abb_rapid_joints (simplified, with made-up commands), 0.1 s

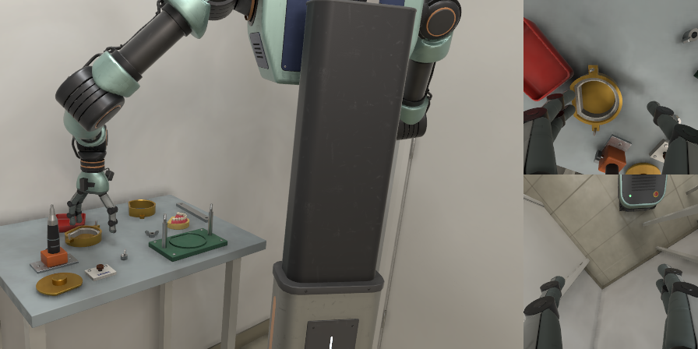R joints 27 13 88 13 -115 -90, 537 -319 1103, 0 0 -100, 0 100 0, 126, tips 0 -75 146, 12 74 147, -12 74 147. L joints -17 45 85 46 -69 55, 319 508 903, 0 0 -100, -52 -86 0, 102, tips 0 61 146, 12 -58 148, -12 -59 147. Torso joints 945. Base. Camera -886 323 1380, 94 -21 -26, -20 -98 8
T_ROB_R: MoveAbsJ [27.0,13.2,88.3,13.0,-115.4,-90.4], v10, fine, tool0;
T_ROB_R: g_MoveTo 126.1;
T_ROB_R: Set_thumb [0.0,-74.9,145.6];
T_ROB_R: Set_index [11.5,73.6,146.7];
T_ROB_R: Set_middle [-11.5,73.6,146.7];
T_ROB_L: MoveAbsJ [-16.9,45.1,84.5,46.3,-69.2,54.7], v10, fine, tool0;
T_ROB_L: g_MoveTo 102.4;
T_ROB_L: Set_thumb [0.0,61.0,145.7];
T_ROB_L: Set_index [11.5,-57.9,147.6];
T_ROB_L: Set_middle [-11.5,-59.1,146.9];
Set_torso [944.9];
Set_base [0.0,0.0,0.0];

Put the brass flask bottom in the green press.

T_ROB_R: MoveAbsJ [27.1,13.2,88.1,13.0,-115.2,-90.5], v10, fine, tool0;
T_ROB_L: MoveAbsJ [-12.7,43.6,75.9,46.6,-67.3,49.6], v400, fine, tool0;
T_ROB_L: g_MoveTo 103.4;
T_ROB_L: Set_thumb [0.0,60.2,146.1];
T_ROB_L: Set_index [11.5,-59.5,147.0];
T_ROB_L: Set_middle [-11.5,-59.4,146.9];
Set_base [-0.1,-0.1,0.0];
